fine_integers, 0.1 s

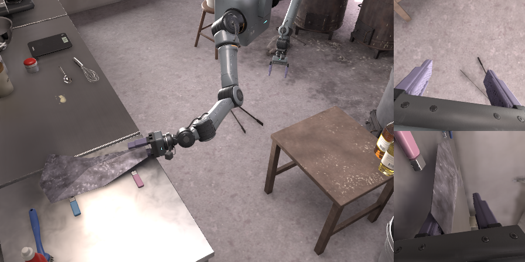R 99 -963 954, -65 -75 -10, -6 -7 100, 48. L 84 338 513, 15 -40 -90, -94 -34 0, 94. Base. Camera 882 -1543 1990, -44 55 -71, 80 60 -3
9918,-96294,95383,15908,-5920,-5375,4842,8370,33826,51255,23306,-16276,5240,9400,0,0,0

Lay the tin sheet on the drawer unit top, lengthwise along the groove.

9862,-96394,95089,16755,-6215,-5192,4817,8371,33788,51251,23305,-16275,5241,9400,3,11,2
